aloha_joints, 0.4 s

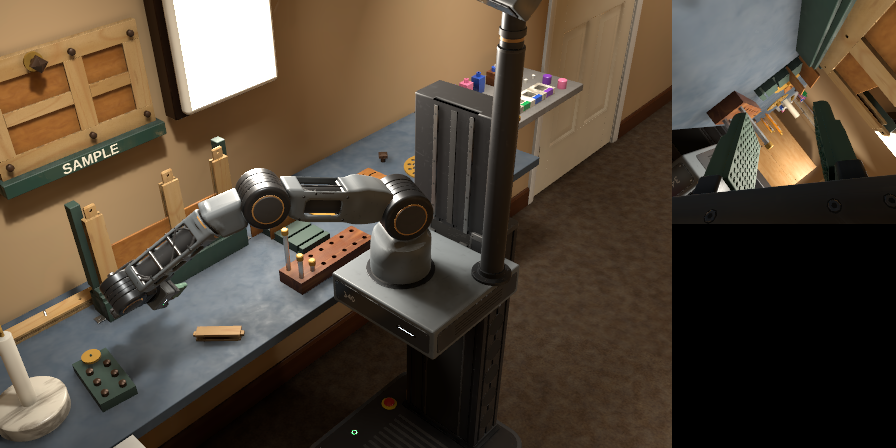R joints 26 66 56 -44 100 -8, 462 -336 959, -76 -39 -51, 11 -86 50, 46. Torso joints 542. Base. Camera 1063 882 1964, -56 -61 -56, -71 70 -5
[0.448, 1.146, 0.979, -0.769, 1.740, -0.138, 0.48, 0.542, 0.000, 0.000, 0.000]

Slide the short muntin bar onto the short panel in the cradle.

[0.490, 1.036, 1.121, -0.508, 1.622, 0.013, 0.48, 0.542, 0.000, 0.000, 0.000]
